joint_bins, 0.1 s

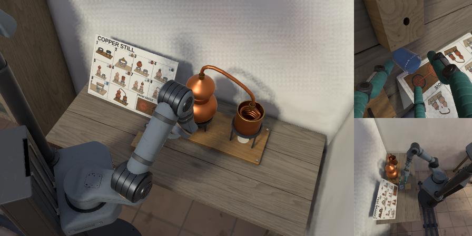R joints 23 -61 47 125 -69 -47 55, 371 311 807, -23 63 -74, -94 6 35, 70. Torso joints 705. Base. Camera 171 -600 2121, 18 57 -80, 95 -30 1

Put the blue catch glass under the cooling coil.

127 127 132 125 131 128 126 140 128 128 128 128
